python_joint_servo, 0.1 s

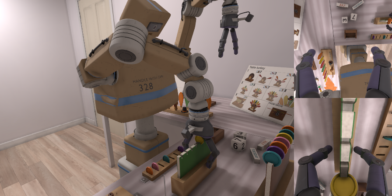R joints 115 9 -125 92 -58 21 -8, 420 -149 58, 0 0 -100, -100 0 0, 49, tips 0 -33 146, 0 33 147. L joints 161 -4 -143 72 -79 80 -133, 372 173 383, 0 0 -100, 0 -100 0, 126, tips 0 75 146, 0 -74 147. Torso joints 436. Base. Camera 718 -642 424, -71 66 -25, 70 71 -8
right.servo_j([2.008, 0.161, -2.177, 1.602, -1.018, 0.373, -0.141])
right.gripper.move(0.049)
right.move_thumb(0.000, -0.033, 0.146)
right.move_index(0.000, 0.033, 0.147)
left.servo_j([2.807, -0.075, -2.489, 1.259, -1.384, 1.401, -2.314])
left.gripper.move(0.126)
left.move_thumb(0.000, 0.075, 0.146)
left.move_index(0.000, -0.074, 0.147)
torso.move(0.436)
base.move(0.000, 0.000, 0.000)

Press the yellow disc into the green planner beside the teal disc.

right.servo_j([2.100, 0.166, -2.132, 1.614, -1.076, 0.457, -0.142])
right.gripper.move(0.050)
right.move_thumb(0.000, -0.034, 0.146)
left.servo_j([2.814, -0.072, -2.484, 1.265, -1.388, 1.399, -2.314])
